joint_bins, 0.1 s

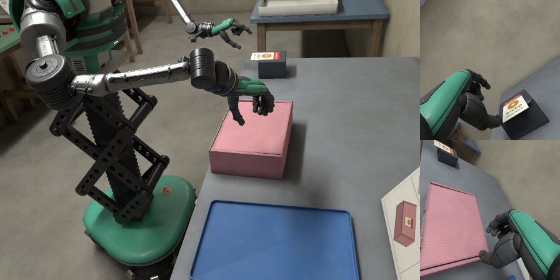R joints 64 57 -53 73 106 -62 -50, 592 -301 987, 10 14 -99, 58 79 17, 39, tips 15 19 124, 21 73 125, 4 73 125, -12 74 122, -27 79 110. L joints 41 93 -85 121 112 52 -35, 462 364 942, 79 -2 -62, -62 2 -79, 40, tips 15 -10 125, 15 -87 126, 6 -44 74, -10 -40 66, -21 -39 60. Torso joints 295. Base. Camera 728 -1054 1442, -26 79 -56, 96 24 -10

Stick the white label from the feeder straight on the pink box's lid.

128 128 128 128 128 128 128 85 128 130 128 128 127 128 128 127 128 128 127 128 128 128 128 124 116 125 120 122 145 128 64 128 127 128 128 131 128 128 128 128 128 128 128 128 128 128 128 128 128 128
